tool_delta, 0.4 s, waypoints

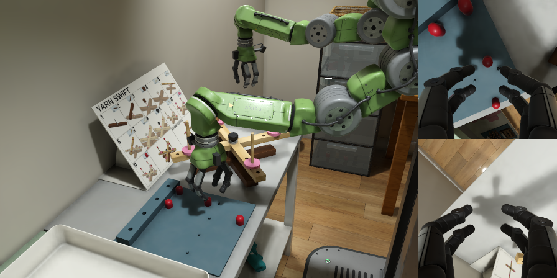R 120 558 1438, 0 100 0, 42 0 -91, 45, tips 19 -30 147, 18 30 147, -18 30 146, -18 -30 146. L -29 632 830, 0 100 0, 83 0 56, 39, tips 19 27 146, 18 -28 147, -18 -28 147, -18 28 147. Base. Camera 703, -3 49 87, 100 5 0

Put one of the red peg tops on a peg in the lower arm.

R500500500500500500501i500500500m500500500r500499500 L499500535500500504487t500497500i500506500m500506500r500494500 B500500500
